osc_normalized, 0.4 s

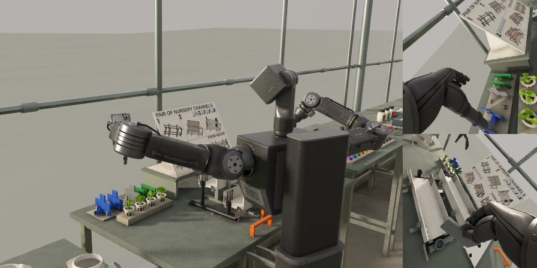R 396 -337 1077, 0 0 -100, 64 77 0, 1, tips 13 32 104, 20 46 105, 4 46 105, -9 36 47, -18 35 43. L 521 377 1057, 13 -5 -99, -93 34 -14, 81, tips 13 10 103, 18 -89 104, 3 -90 105, -11 -90 102, -24 -88 86. Base. Camera -983 931 1545, 83 -50 -24, -51 -86 2

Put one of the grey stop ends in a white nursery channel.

[-0.043, 0.141, -0.011, 0.000, 0.002, 0.035, 0.99, 0.000, 0.000, 0.000, 0.000, 0.000, 0.000, 0.000, 0.000, 0.000, 0.000, 0.000, 0.000, 0.000, 0.000, 0.000, 0.000, 0.000, 0.000, 0.000, 0.000, 0.000, -1.00, 0.000, 0.000, 0.000, 0.000, 0.000, 0.000, 0.000, 0.000, 0.000, 0.000, 0.000, 0.000, 0.000, 0.000, 0.000, 0.000, 0.000, 0.000]
